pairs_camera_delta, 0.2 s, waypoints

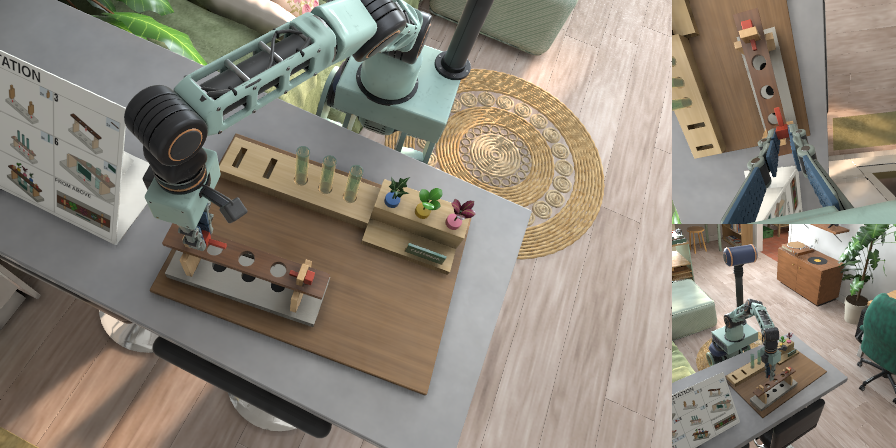R -217 15 811, -11 44 89, -28 85 -45, 17. Base. Camera 974, 10 -44 -89

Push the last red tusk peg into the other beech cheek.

position x=-76 y=-27 z=+38 rotation rx=+0.6 ry=-1.3 rz=-2.3 grip=-17 | base forward=+0 left=+0 turn_left=+0.0
